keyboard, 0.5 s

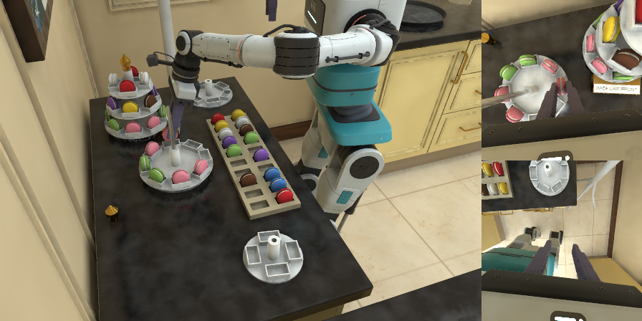R 98 458 1316, 0 100 0, -10 0 99, 50. L -198 629 881, -30 95 -9, -27 0 96, 21. Base. Camera 707, 0 64 77, 100 1 0

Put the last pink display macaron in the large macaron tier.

L> f14 s1 x6
